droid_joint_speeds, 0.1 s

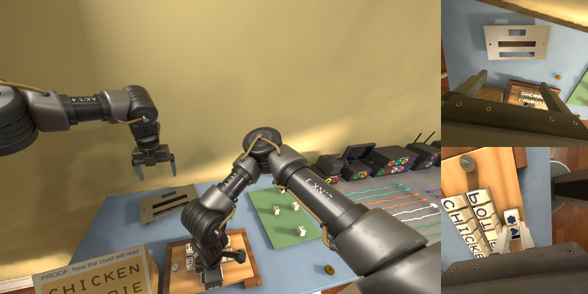R joints 93 -5 -115 122 -67 -11 124, 323 -24 52, 0 0 -100, -100 0 0, 21. L joints 116 10 -117 77 -75 29 155, 597 140 264, 0 0 -100, 0 -100 0, 110. Torso joints 801. Base. Camera 138 -16 658, 83 -16 -54, -19 -98 0

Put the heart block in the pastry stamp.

[0.00, -0.02, 0.00, -0.01, -0.01, 0.01, 0.01, 0.72, 0.00, 0.02, 0.01, 0.03, 0.00, -0.01, 0.01, 0.00, 0.000, 0.000, 0.000, 0.00]
